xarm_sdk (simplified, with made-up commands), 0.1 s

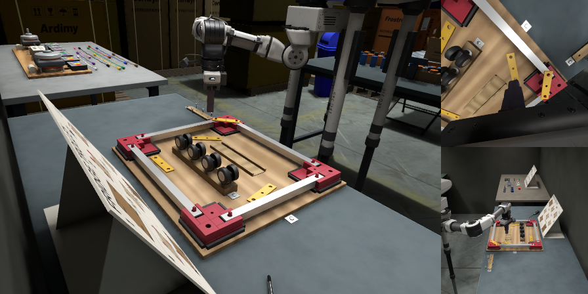R 667 205 107, 1 0 -100, -30 -95 0, 0. Base. Camera 969 1047 420, -34 -83 -45, -93 36 5
arm.set_servo_cartesian([666.8, 204.9, 106.9, -180.0, -0.3, -17.5])
arm.set_gripper_position(0)
base.move(0.0, 0.0, 0.0)

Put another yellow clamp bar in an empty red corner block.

arm.set_servo_cartesian([667.2, 204.6, 103.2, -180.0, -0.3, -17.5])
